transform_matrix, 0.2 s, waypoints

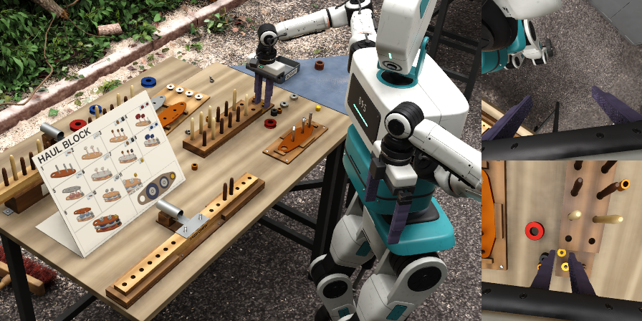R 240 -592 46, 0 0 -100, 64 -77 0, 29. L 204 312 322, 0 0 -100, 0 100 0, 128. Base. Camera 783 1318 1319, -19 -77 -61, -98 21 5
right matrix: 0.771 0.637 -0.001 0.240 0.637 -0.771 0.001 -0.592 0.000 -0.001 -1.000 0.046; gripper: 0.029
left matrix: -1.000 0.000 0.000 0.204 0.000 1.000 0.000 0.312 0.000 0.000 -1.000 0.322; gripper: 0.128
base: 0.000 0.000 0.000

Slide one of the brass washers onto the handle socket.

right matrix: 0.771 0.637 -0.001 0.241 0.637 -0.771 0.000 -0.592 -0.001 0.000 -1.000 0.030
